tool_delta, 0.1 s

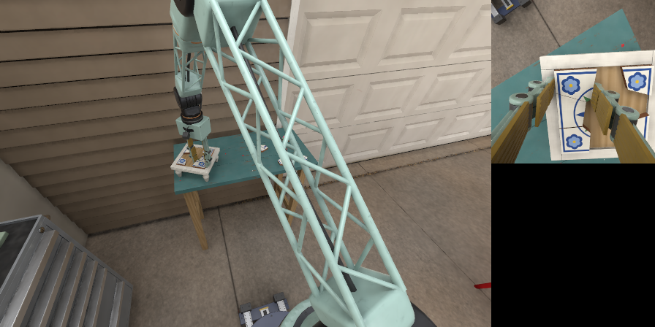R -222 689 740, 0 100 0, -92 0 40, 60. Camera 800, 0 69 72, 100 0 0

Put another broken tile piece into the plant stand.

R500500501500500500510
